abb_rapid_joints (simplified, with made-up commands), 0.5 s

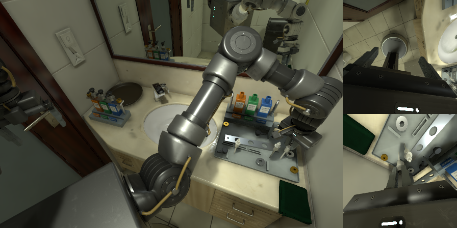R joints 147 52 60 105 60 13 13, -28 -752 123, -2 -21 -98, 99 -11 0, 11. L joints 155 -3 -114 97 -49 61 -161, 386 -23 343, 0 0 -100, 0 -100 0, 110. Torso joints 612. Base. Camera -101 -212 690, 62 -33 -71, -54 -84 -9
T_ROB_R: MoveAbsJ [147.1,52.4,59.6,104.7,59.6,13.0,13.1], v10, fine, tool0;
T_ROB_R: g_MoveTo 10.8;
T_ROB_L: MoveAbsJ [155.5,-2.8,-114.1,96.7,-48.8,61.4,-161.1], v10, fine, tool0;
T_ROB_L: g_MoveTo 110.0;
Set_torso [611.6];
Set_base [0.0,0.0,0.0];

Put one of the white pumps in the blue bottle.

T_ROB_R: MoveAbsJ [144.4,42.3,65.4,96.5,60.4,24.0,27.9], v300, fine, tool0;
T_ROB_R: g_MoveTo 8.9;
T_ROB_L: MoveAbsJ [155.5,-2.8,-114.1,96.8,-48.9,61.4,-161.0], v10, fine, tool0;
